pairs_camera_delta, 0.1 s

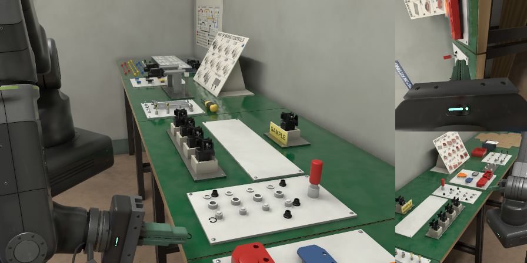R -31 177 576, 93 16 33, -26 93 27, 1. Base. Camera 406, 0 -94 -35

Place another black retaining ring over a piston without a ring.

position x=+10 y=-12 z=+3 rotation rx=-1.9 ry=-2.7 rz=+7.0 grip=-1 | base forward=+0 left=+0 turn_left=+0.0
